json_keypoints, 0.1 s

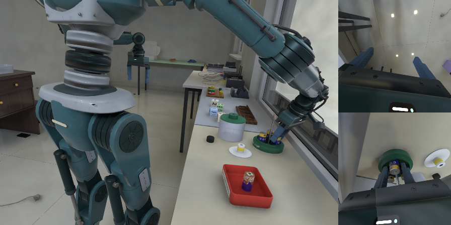R 418 -499 53, 14 31 -94, -90 43 1, 36. L 464 218 168, 0 0 -100, 0 100 0, 110. Base. Camera -394 -492 369, 82 48 -33, 52 -85 6
{"right": {"points": [400.9, -536.1, 165.9, 442.8, -510.7, 52.9, 392.6, -486.7, 53.4]}, "left": {"points": [463.7, 218.4, 288.5, 463.5, 283.4, 168.4, 463.6, 153.4, 168.5]}, "base": [0.0, 0.0, 0.000]}

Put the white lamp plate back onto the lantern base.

{"right": {"points": [400.9, -536.1, 175.9, 442.8, -510.7, 62.9, 392.6, -486.7, 63.4]}, "left": {"points": [463.6, 218.3, 288.3, 463.4, 283.3, 168.2, 463.5, 153.3, 168.3]}}
